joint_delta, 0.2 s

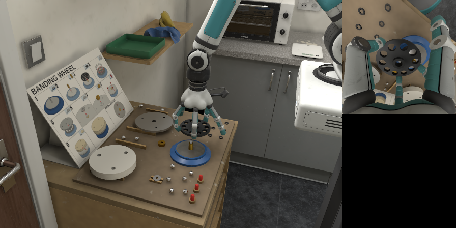R joints -7 34 125 0 21 -60, 469 47 946, 0 0 -100, 39 92 0, 101, tips 0 -59 147, 96 -32 142, 34 47 147, -34 47 147, -92 -30 144. Torso joints 823. Base. Camera 231 990 1562, 28 -81 -51, -94 -34 2

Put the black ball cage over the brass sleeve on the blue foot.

R453502495510501518485t500529494i495502503m484477495r516477495l503501501 B500500500
